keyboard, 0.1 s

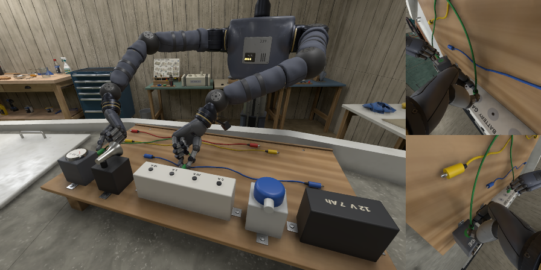R -347 324 528, -43 50 -75, 88 42 -22, 2, tips 15 36 124, 15 61 126, 7 45 63, -10 43 57, -22 42 51. L -58 326 434, -10 50 -86, 84 -42 -34, 2, tips 15 -36 124, 15 -60 126, 6 -45 63, -10 -43 57, -22 -42 52. Camera 374, -1 46 89, 100 2 0

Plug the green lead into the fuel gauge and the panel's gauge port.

R> a2 s3 x2 L> a1 f1 s2 x2
